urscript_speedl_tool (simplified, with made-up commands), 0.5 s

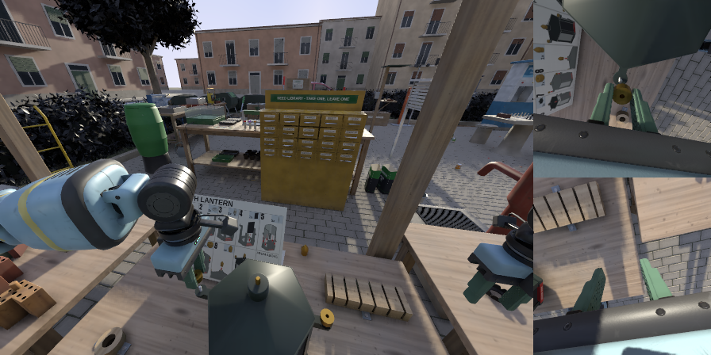R 444 379 200, 1 100 0, 98 -1 -21, 50. L -149 357 236, 0 100 0, -17 0 -99, 24. Base. Camera 1359, 0 47 88, 100 0 0

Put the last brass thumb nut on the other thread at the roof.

right: speedl(in_tool([0.000, 0.000, 0.000, 0.00, 0.00, 0.00]), a=5)
right: rq_move(139)
left: speedl(in_tool([0.000, -0.003, 0.019, 0.00, 0.00, 0.00]), a=5)
left: rq_move(211)
set_base([0.000, 0.000, 0.000])
